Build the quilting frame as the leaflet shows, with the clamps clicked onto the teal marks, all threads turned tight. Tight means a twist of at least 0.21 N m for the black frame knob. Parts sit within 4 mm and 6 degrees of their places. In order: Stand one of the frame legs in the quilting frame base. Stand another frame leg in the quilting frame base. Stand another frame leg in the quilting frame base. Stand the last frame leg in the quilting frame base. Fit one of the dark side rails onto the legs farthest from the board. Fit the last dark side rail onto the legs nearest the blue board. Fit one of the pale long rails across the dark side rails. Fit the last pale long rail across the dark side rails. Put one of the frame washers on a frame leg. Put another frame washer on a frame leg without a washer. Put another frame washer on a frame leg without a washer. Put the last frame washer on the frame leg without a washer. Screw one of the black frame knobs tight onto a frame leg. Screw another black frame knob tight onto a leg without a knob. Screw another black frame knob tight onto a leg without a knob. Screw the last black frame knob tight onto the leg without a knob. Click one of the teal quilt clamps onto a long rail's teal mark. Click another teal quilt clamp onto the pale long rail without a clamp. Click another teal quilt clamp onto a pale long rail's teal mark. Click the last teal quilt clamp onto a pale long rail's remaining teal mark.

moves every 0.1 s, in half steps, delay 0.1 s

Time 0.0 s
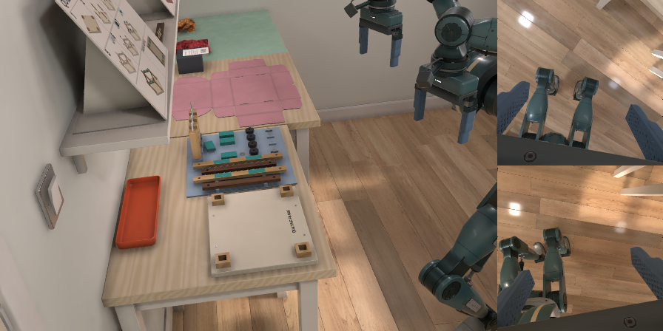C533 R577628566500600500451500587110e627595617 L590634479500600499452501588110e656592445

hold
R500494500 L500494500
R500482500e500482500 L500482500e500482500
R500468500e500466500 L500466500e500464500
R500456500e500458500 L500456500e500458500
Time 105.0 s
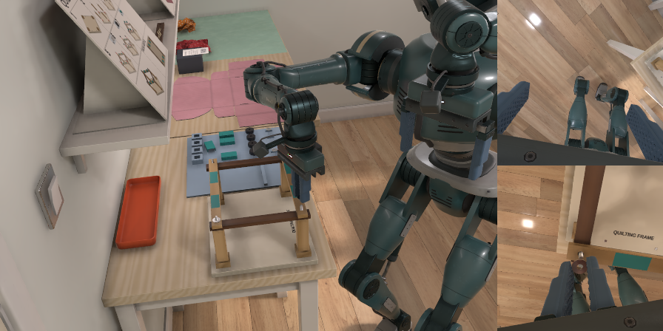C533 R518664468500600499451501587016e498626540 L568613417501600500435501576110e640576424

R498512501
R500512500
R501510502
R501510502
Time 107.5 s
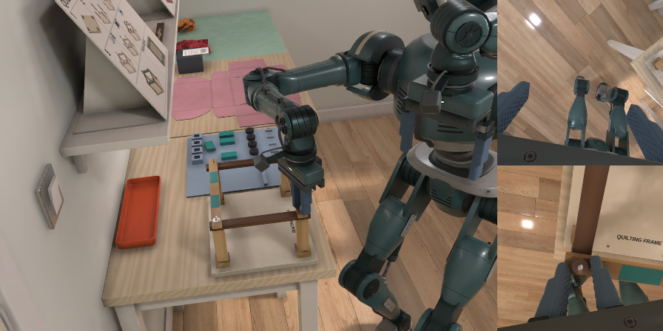C533 R518672468500600499451501587028e498630541 L568613417501600500435501576110e640576424

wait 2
R501492502
R499470507
R496456524500502500500
R494470563498506501500e484472559
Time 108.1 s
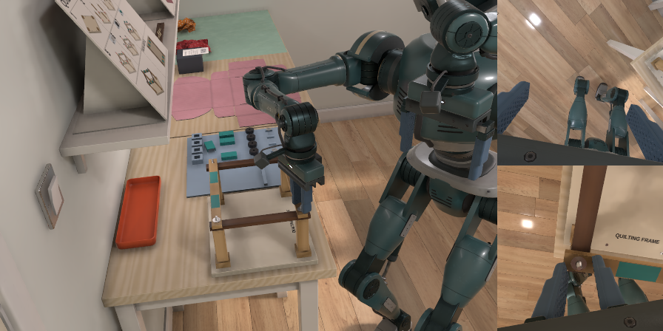C533 R518669469500600499451501587028e498629541 L568613417501600500435501576110e640576424

R492492595500510500500e478478593
R489500607500510500500e482490606
R490500609500510500500e490502605
R492500608502510499500e497510606
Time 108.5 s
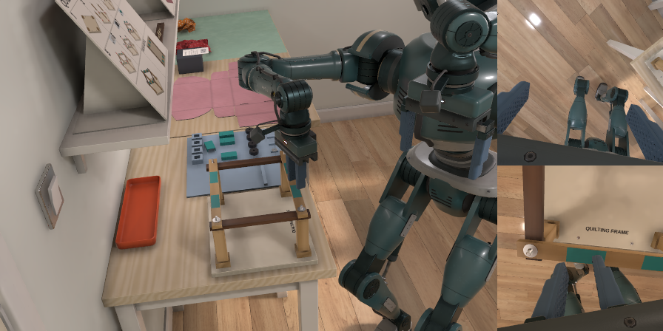C533 R516666487500600498457501590028e494625559 L568613417501600500435501576110e640576424

R492502608502510499500e506504610
R490502609502508499500e516502612
R489500607502508499500
R490500609502510499500
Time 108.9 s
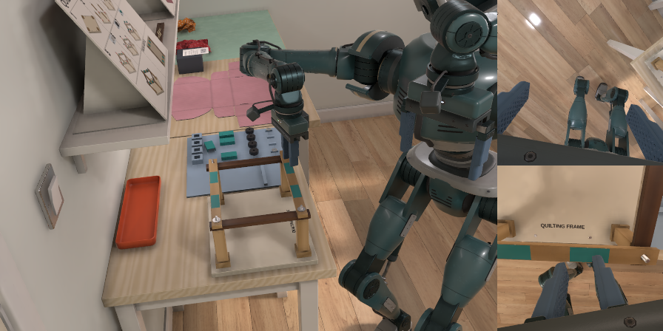C533 R514666511500600499463501593028e495626583 L568613417501600500435501576110e640576424

R490504609502510499500
R492510608502510499500
R491520606502510499500
R491534602500510500500
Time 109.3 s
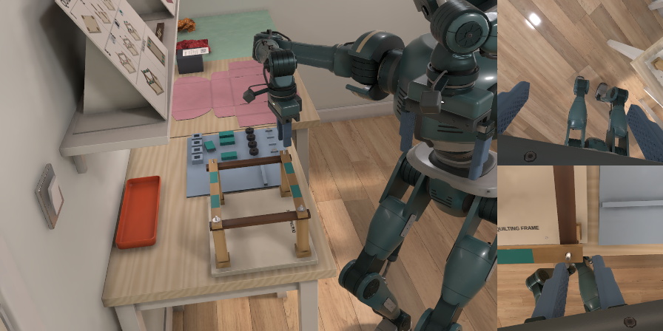C533 R512667538500600499471501596028e510628615 L568613417501600500435501576110e640576424

R491544597500510500500
R491552593502510499500
R492558590502510499500
R492560590500510500500
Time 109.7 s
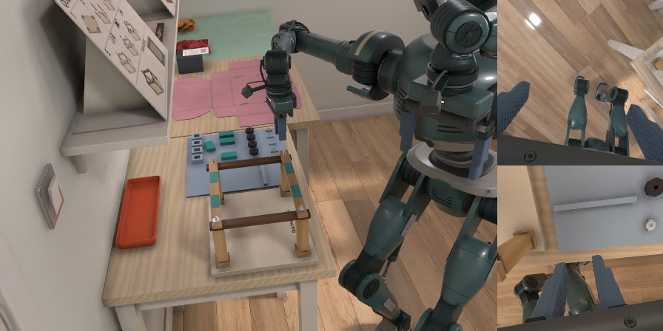C533 R510676556500600499478501597028e526628630 L568613417501600500435501576110e640576424

R492558590500508500500
R492558590501508502500
R491554584501510502500e573490523
R494542565502508499500
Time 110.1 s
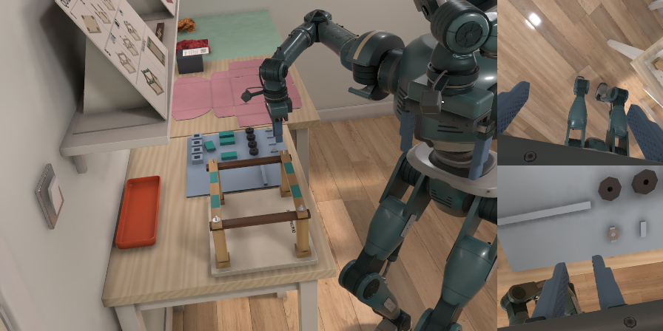C533 R508691578500600499485501599028e551624641 L568613417501600500435501576110e640576424

R497528544502504499500
R499514521
hold
hold
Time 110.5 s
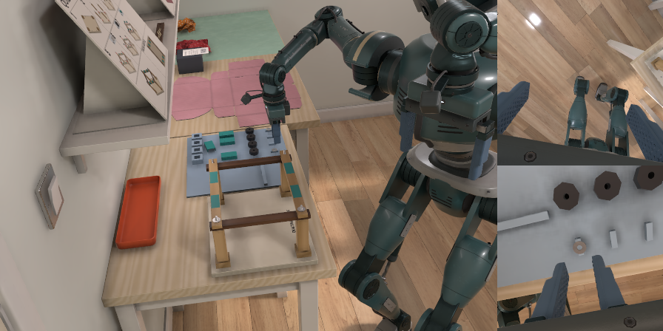C533 R507696586500600499488501599028e555624642 L568613417501600500435501576110e640576424

R493514499
R488530499
R491532500
R496528500
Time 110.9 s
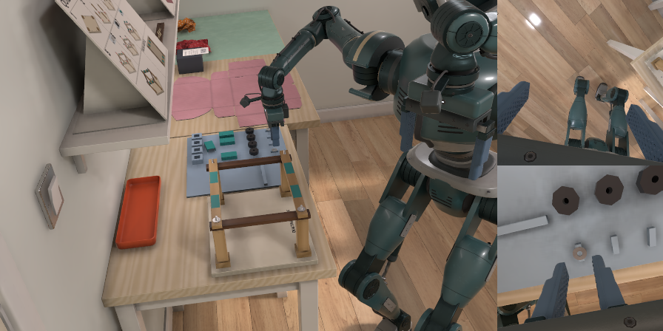C533 R505699586500600499488501599028e552624642 L568613417501600500435501576110e640576424

R497524499
R500522500
R500514500
R500504500
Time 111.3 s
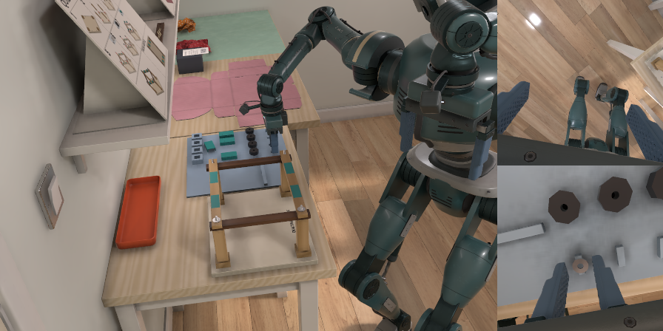C533 R505705586500600499488501599028e550624641 L568613417501600500435501576110e640576424

hold
hold
R500500500500502500486
hold
hold
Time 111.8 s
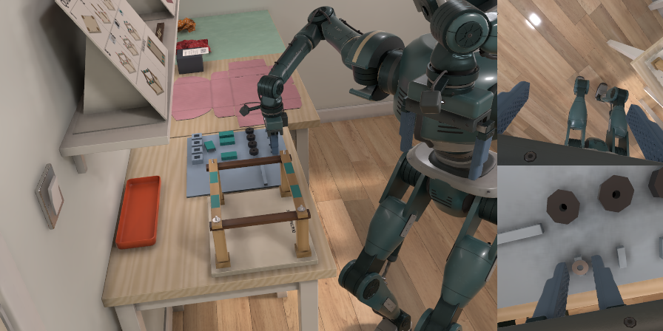C533 R505706586500600499489501599018e550624641 L568613417501600500435501576110e640576424

hold
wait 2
R497474495e505506502
R492450488e506506504
R480442467e477510493
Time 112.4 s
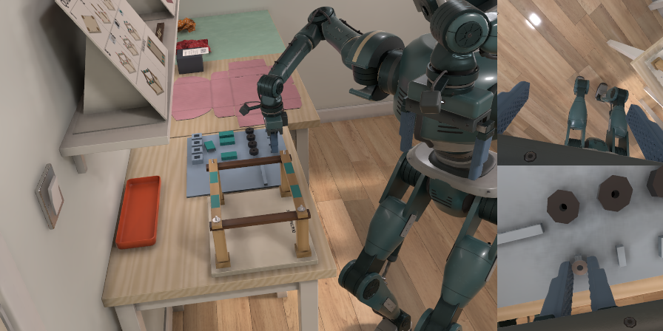C533 R504702585500600499489501599017e550624641 L568613417501600500435501576110e640576424

R465444446
R454446431
R451448426
R453448425
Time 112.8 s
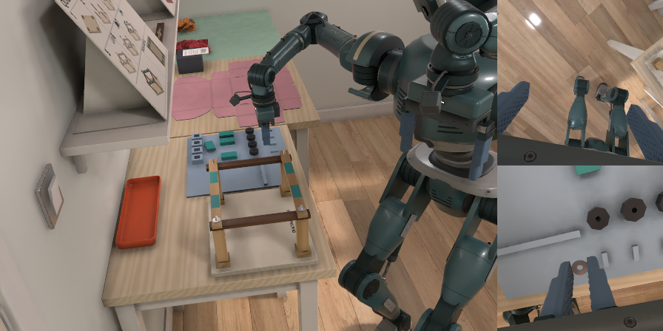C533 R498691575500600499489501599017e540627638 L568613417501600500435501576110e640576424

R453448425498500501500
R453448425
R453448425
R451448426
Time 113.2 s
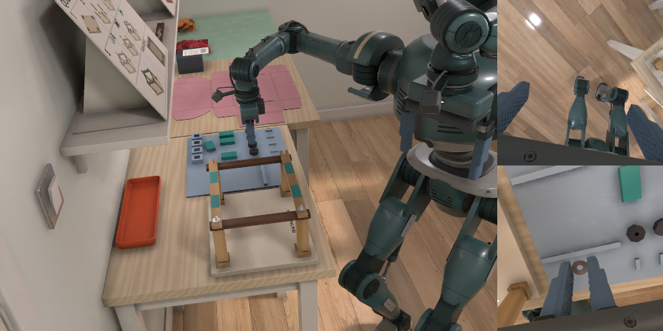C533 R486678557500600499489501599017e517629623 L568613417501600500435501576110e640576424

R451448426e438498426
R452454423e441492419
R451462421e447488417 Le501500497
R449476420
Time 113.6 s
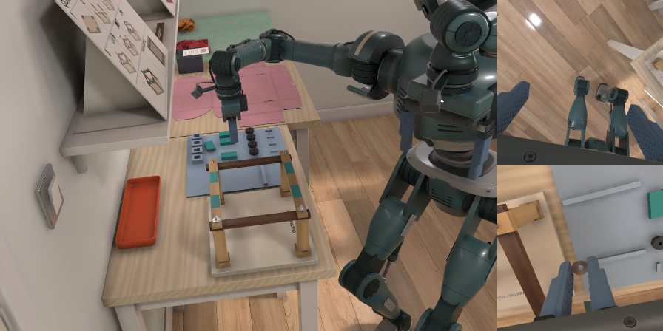C533 R476668542500600499489501599017e507629610 L568613417501600500435501576110e641576424

R449488420
R458496436
R470502457
R485502478
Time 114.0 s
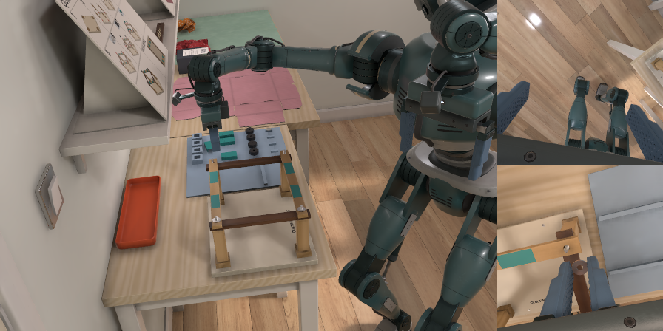C533 R466664525500600499489501599017e498628592 L568613417501600500435501576110e641576424

R495502494
hold
hold
hold
R500504500
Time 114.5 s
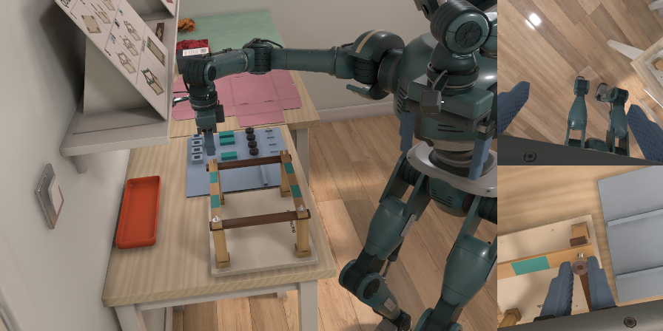C533 R464664522500600499489501599017e497628589 L568613417501600500435501576110e641576424

R500510500
R501512502
R501512502
R500512500
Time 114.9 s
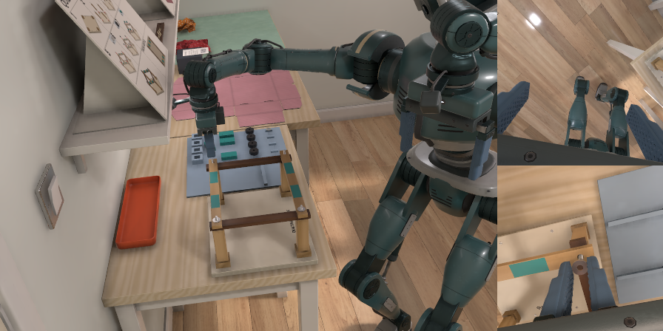C533 R464666522500600499489501599017e497628589 L568613417501600500435501576110e641576424

R500510500
R500510500
R500510500
R500510500502498499500
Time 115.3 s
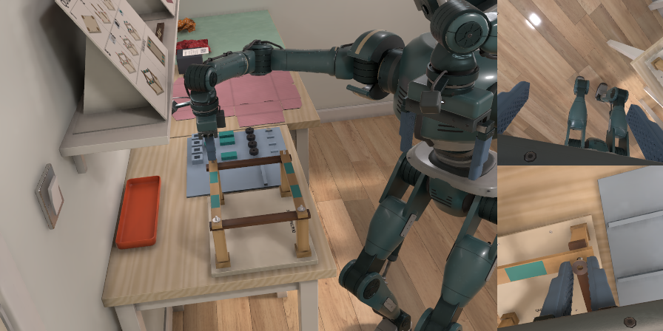C533 R464669522500600499489501599017e497629589 L568613417501600500435501576110e641576424

R500508500
R500506500500500500500
R500506500
R500508500
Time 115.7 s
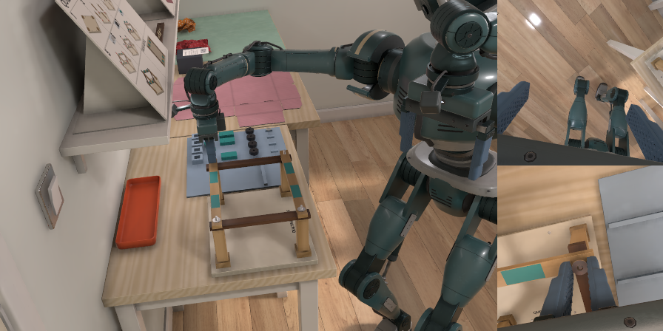C533 R464670522500600500488500599017e497630589 L568613417501600500435501576110e641576424

R500510500
R500510500
R500508500
R500506500
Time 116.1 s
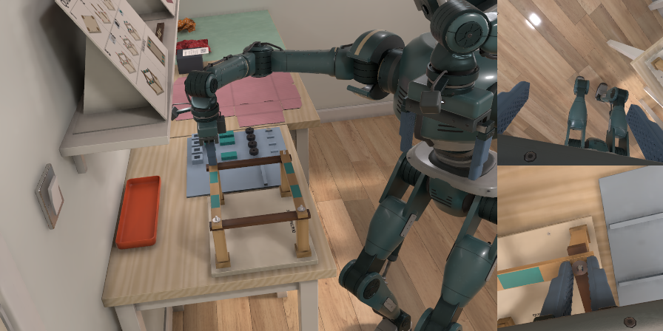C533 R464672522500600499488501599017e497630590 L568613417501600500435501576110e641576424

R500500500
hold
hold
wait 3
R500500500500500500511
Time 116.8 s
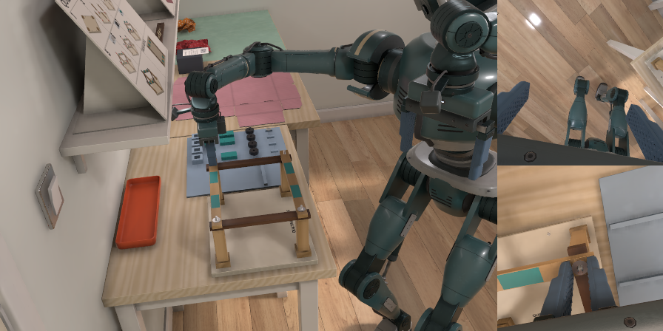C533 R464672522500600499488501599017e497630590 L568613417501600500435501576110e641576424

hold
hold
hold
hold
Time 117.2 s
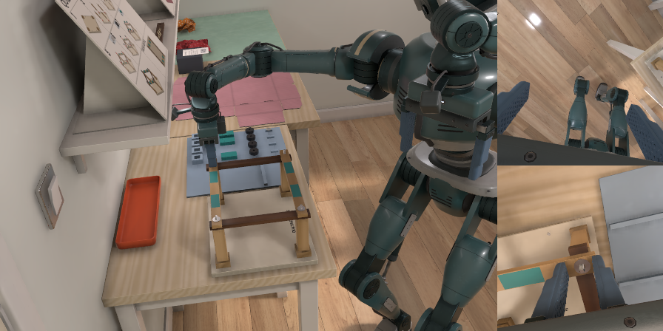C533 R464672522500600499488501599028e497630590 L568613417501600500435501576110e641576424

hold
R501490502
R503468507
R511466528
